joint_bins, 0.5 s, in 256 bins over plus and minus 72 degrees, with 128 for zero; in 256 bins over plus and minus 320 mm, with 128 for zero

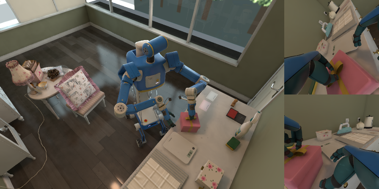R joints 63 49 -72 130 19 -80 144, 535 -2 930, 35 61 -71, 86 -51 -1, 72, tips 15 3 124, 21 90 125, 4 90 125. L joints 56 48 -39 114 47 -88 31, 591 113 983, 12 17 -98, -90 44 -3, 3, tips 16 -34 125, 16 -60 125, 7 -45 63. Torso joints 555. Base. Camera 1032 -515 2028, -60 27 -75, 41 91 0

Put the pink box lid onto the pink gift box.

128 128 128 128 128 128 128 191 128 128 128 128 128 128 128 128 128 127 128 127 128 127 129 128 8 128 132 129 127 124 129 128 128 128 128 128 128 128
